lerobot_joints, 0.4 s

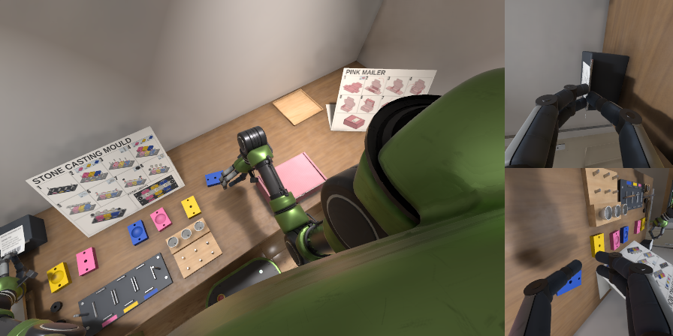R joints 4 -2 111 4 -109 -90, 448 -142 143, 3 69 -72, 3 72 69, 20, tips 0 -19 146, 12 18 147, -12 18 147. L joints 51 26 47 36 -52 -67, 612 629 83, 98 3 -21, -21 -1 -98, 0, tips 0 4 144, 12 -8 147, -12 -8 146. Torso joints 713. Base. Camera 92 -32 901, 42 -26 -87, -52 -85 0
{"right_j1.pos": 4.2, "right_j2.pos": -1.9, "right_j3.pos": 110.8, "right_j4.pos": 4.1, "right_j5.pos": -108.9, "right_j6.pos": -90.3, "right_grip.pos": 16, "right_thumb_x.pos": 0.0, "right_thumb_y.pos": -18.9, "right_thumb_z.pos": 145.8, "right_index_x.pos": 11.5, "right_index_y.pos": 17.7, "right_index_z.pos": 146.5, "right_middle_x.pos": -11.5, "right_middle_y.pos": 18.0, "right_middle_z.pos": 146.9, "left_j1.pos": 50.9, "left_j2.pos": 26.2, "left_j3.pos": 46.9, "left_j4.pos": 36.4, "left_j5.pos": -51.8, "left_j6.pos": -66.7, "left_grip.pos": 0, "left_thumb_x.pos": 0.0, "left_thumb_y.pos": 4.2, "left_thumb_z.pos": 144.3, "left_index_x.pos": 11.5, "left_index_y.pos": -7.6, "left_index_z.pos": 146.8, "left_middle_x.pos": -11.5, "left_middle_y.pos": -8.0, "left_middle_z.pos": 146.4, "t1.pos": 712.8, "forward.pos": 0.0, "left.pos": 0.0, "turn_left.pos": 0.0}

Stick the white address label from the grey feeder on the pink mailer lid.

{"right_j1.pos": 4.2, "right_j2.pos": -1.9, "right_j3.pos": 110.7, "right_j4.pos": 4.2, "right_j5.pos": -108.9, "right_j6.pos": -90.3, "right_grip.pos": 16, "right_thumb_x.pos": 0.0, "right_thumb_y.pos": -19.6, "right_thumb_z.pos": 145.4, "right_index_x.pos": 11.5, "right_index_y.pos": 18.5, "right_index_z.pos": 147.0, "right_middle_x.pos": -11.5, "right_middle_y.pos": 18.4, "right_middle_z.pos": 147.0, "left_j1.pos": 55.4, "left_j2.pos": 16.2, "left_j3.pos": 72.3, "left_j4.pos": 30.0, "left_j5.pos": -68.5, "left_j6.pos": -59.7, "left_grip.pos": 0, "left_thumb_x.pos": 0.0, "left_thumb_y.pos": -10.0, "left_thumb_z.pos": 137.5, "left_index_x.pos": 11.5, "left_index_y.pos": 6.0, "left_index_z.pos": 140.5, "left_middle_x.pos": -11.5, "left_middle_y.pos": 3.8, "left_middle_z.pos": 141.3, "t1.pos": 712.8, "forward.pos": -0.1, "left.pos": 0.0, "turn_left.pos": 0.0}
